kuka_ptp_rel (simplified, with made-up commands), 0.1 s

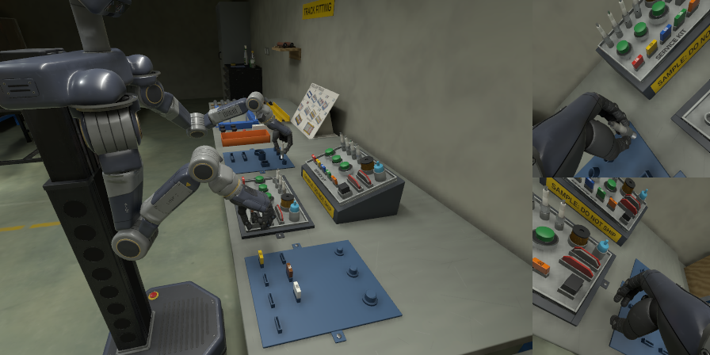R joints 76 1 -62 131 9 -95 -9, 385 -242 74, 1 1 -100, 100 -1 1, 21, tips 15 29 124, 24 65 126, 6 65 125, -10 40 66, -21 39 59. L joints 45 53 -61 86 42 -74 10, 590 226 88, 0 0 -100, -97 22 0, 9, tips 14 -33 124, 23 -60 125, 6 -55 125, -10 -41 57, -22 -42 51. Torso joints 600. Base. Camera 286 -843 544, 19 86 -47, 98 -22 -1

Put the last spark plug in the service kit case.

R: PTP_REL {A1 1.78, A2 1.13, A3 1.73, A4 -1.01, A5 2.83, A6 0.00, A7 -2.11}
R: GRIP(21.3)
L: PTP_REL {A1 -1.14, A2 -0.92, A3 -1.00, A4 2.81, A5 -2.03, A6 -1.45, A7 3.38}
L: GRIP(0.0)
L: SET_index({index_x 0.2, index_y 0.9, index_z -0.7})
